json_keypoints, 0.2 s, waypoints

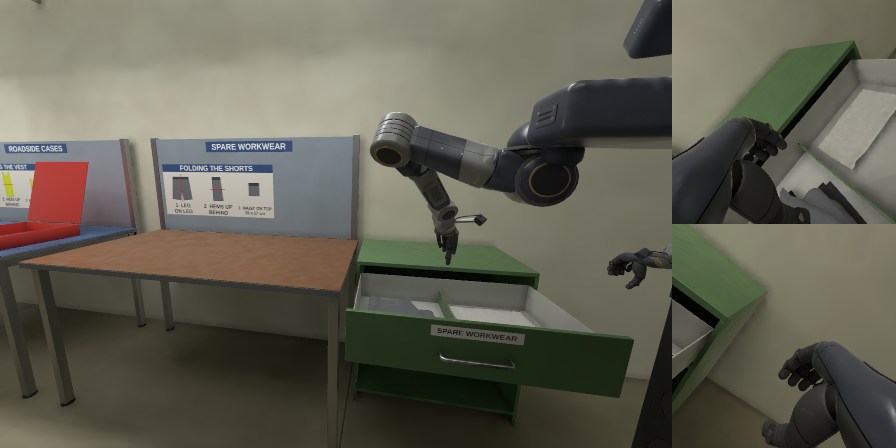R 472 -323 864, 34 0 -94, 94 1 34, 52, tips 15 14 124, 21 80 125, 4 80 125, -12 81 122, -28 83 110. L 414 264 930, 15 -8 -99, -91 38 -16, 73, tips 15 -3 125, 21 -91 126, 4 -91 125, -13 -91 121, -27 -92 108. Base. Camera -500 534 1199, 97 15 -18, 16 -99 1
{"right": {"points": [430.9, -323.0, 977.1, 438.4, -323.2, 852.1, 505.7, -322.2, 876.7], "thumb": [15.3, 13.6, 124.0], "index": [21.4, 80.4, 125.2], "middle": [3.9, 80.0, 125.2], "ring": [-12.3, 80.8, 121.9], "little": [-27.7, 82.9, 109.5]}, "left": {"points": [396.5, 272.8, 1048.0, 371.7, 281.4, 922.0, 456.4, 245.7, 937.3], "thumb": [15.0, -2.6, 124.6], "index": [20.7, -90.8, 125.6], "middle": [4.0, -90.8, 125.2], "ring": [-12.6, -91.4, 121.4], "little": [-27.5, -92.3, 108.1]}, "base": [0.0, 0.0, 0.000]}

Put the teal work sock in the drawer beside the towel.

{"right": {"points": [430.9, -323.0, 977.0, 438.4, -323.2, 852.0, 505.6, -322.1, 876.5], "thumb": [15.3, 13.3, 123.9], "index": [21.3, 80.6, 125.2], "middle": [3.9, 80.1, 125.1], "ring": [-12.3, 81.0, 121.9], "little": [-27.6, 82.9, 109.5]}, "left": {"points": [398.0, 299.2, 1049.8, 370.8, 307.3, 924.2, 459.1, 279.9, 938.1], "thumb": [15.1, -1.9, 124.2], "index": [20.8, -91.3, 125.4], "middle": [3.7, -90.2, 125.1], "ring": [-12.7, -90.8, 121.7], "little": [-27.4, -92.6, 108.5]}, "base": [-0.1, -0.1, 0.000]}
